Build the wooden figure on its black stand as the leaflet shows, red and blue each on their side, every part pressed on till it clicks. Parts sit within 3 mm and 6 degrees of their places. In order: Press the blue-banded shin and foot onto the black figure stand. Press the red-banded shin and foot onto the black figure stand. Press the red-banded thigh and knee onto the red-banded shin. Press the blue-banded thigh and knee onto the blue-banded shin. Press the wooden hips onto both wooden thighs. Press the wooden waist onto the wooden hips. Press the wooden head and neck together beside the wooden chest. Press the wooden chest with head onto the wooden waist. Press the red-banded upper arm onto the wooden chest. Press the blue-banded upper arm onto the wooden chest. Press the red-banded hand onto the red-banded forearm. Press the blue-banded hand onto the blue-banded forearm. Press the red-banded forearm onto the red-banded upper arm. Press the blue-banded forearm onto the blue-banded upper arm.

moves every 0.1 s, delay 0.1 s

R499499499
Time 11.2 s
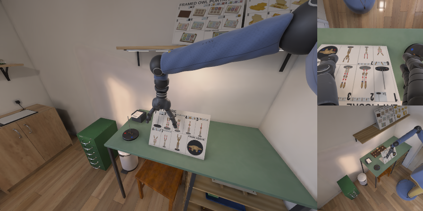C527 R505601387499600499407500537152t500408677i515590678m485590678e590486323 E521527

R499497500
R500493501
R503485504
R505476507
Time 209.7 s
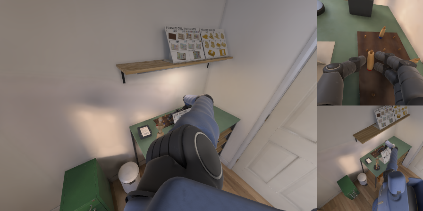C533 R537703488426565481466489593017t500480677i515520678m485520678e577591402 E428532

Rt500506500i500495500m500501500
Rt500502499i500499499m500499499
Rt500508497i500495498m500494498
Rt500514494i500490496m500487496
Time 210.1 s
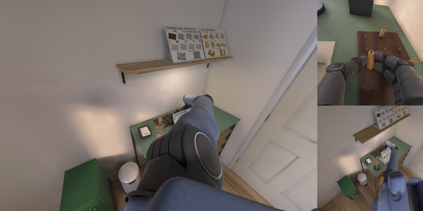C533 R537703488426565481466489593014t500483678i515518679m485520678e577591402 E428532

Rt500518492i500486495m500484495
hold
Rt500518492i500486495
hold
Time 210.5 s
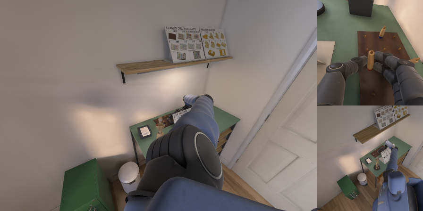C533 R537703488426565481466489593011t500484677i515517678m485518678e577591402 E428532

hold
hold
R498497494
R498496493
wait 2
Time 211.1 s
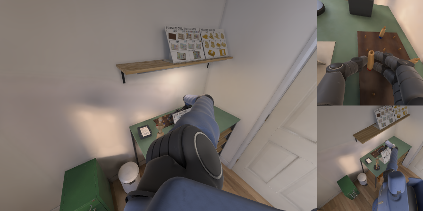C533 R537703487426565481466489593011t500484677i515517678m485518678e578591401 E428532

R498497495
R498492495
R498486495
R493476492
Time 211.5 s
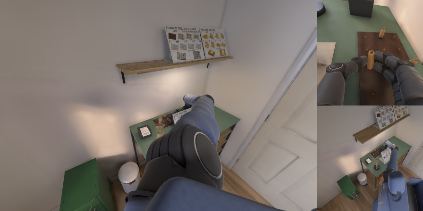C533 R537701487427565481466489593011t500484677i515517678m485518678e579590401 E428532

R487468490e514495494
R481465487
R476466485
R472467484
